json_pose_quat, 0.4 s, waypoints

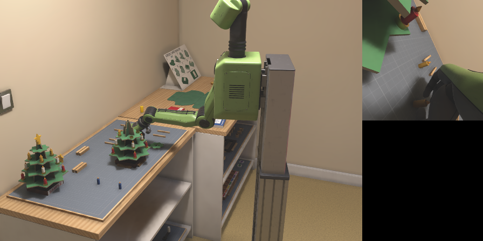R 572 -400 25, 0 -42 -91, 100 0 0, 12, tips 18 27 106, 18 66 108, 6 43 74, -10 40 66. Base. Camera 46 1506 949, 13 -91 -38, -99 -14 -1
{"arm": {"position": [0.572, -0.400, 0.025], "rotation": [0.153, 0.691, 0.690, -0.155], "gripper": 0.012, "thumb": [0.018, 0.027, 0.106], "index": [0.018, 0.066, 0.108], "middle": [0.006, 0.043, 0.074], "ring": [-0.010, 0.040, 0.066]}, "base": [0.000, 0.000, 0.000]}

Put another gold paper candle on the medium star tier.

{"arm": {"rotation": [0.154, 0.691, 0.689, -0.155], "gripper": 0.007, "thumb": [0.018, 0.032, 0.106], "index": [0.018, 0.062, 0.108], "middle": [0.006, 0.043, 0.073], "ring": [-0.010, 0.040, 0.065]}, "base": [0.000, 0.000, -0.001]}
